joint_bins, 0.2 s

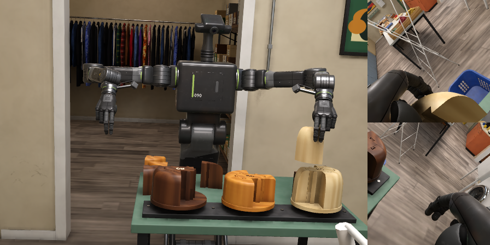R joints 100 89 -97 116 73 -60 32, 419 -419 263, 0 0 -100, 100 0 0, 70, tips 15 4 125, 24 89 126, 7 89 125, -9 40 66, -22 39 60. L joints 102 52 -101 71 95 -47 3, 635 344 308, 11 -3 -99, -95 28 -11, 41, tips 15 -18 124, 24 -73 125, 5 -74 125, -10 -43 56, -22 -41 51. Torso joints 385. Base. Camera 2022 -219 623, -98 6 -20, 5 100 5

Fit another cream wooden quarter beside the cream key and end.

128 128 128 128 128 128 128 185 128 128 128 128 128 128 128 128 128 128 128 128 128 128 128 126 124 122 122 115 134 149 69 128 128 128 128 128 128 128 128 128 128 128 128 128 128 128 128 128 128 128
